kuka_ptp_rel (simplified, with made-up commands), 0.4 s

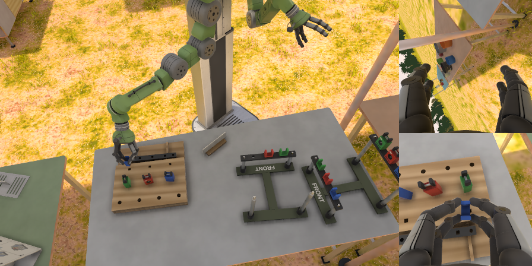R joints 89 11 63 21 49 -84 66, 194 -808 112, 41 -39 -83, -69 -72 0, 13, tips 19 -14 146, 18 15 146, -18 15 146, -18 -14 146. L joints -25 -51 65 130 103 124 147, 405 195 313, 73 26 -63, -66 3 -75, 126, tips 18 74 147, 18 -74 147, -18 -74 147, -18 74 147. Torso joints 742. Base. Camera 914 -895 1139, -48 33 -81, 66 74 -9

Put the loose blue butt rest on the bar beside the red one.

R: PTP_REL {A1 -5.00, A2 -12.40, A3 14.09, A4 4.36, A5 6.57, A6 -11.13, A7 0.21}
R: GRIP(0.0)
L: PTP_REL {A1 -0.13, A2 -0.08, A3 0.02, A4 0.06, A5 -0.12, A6 0.04, A7 0.03}
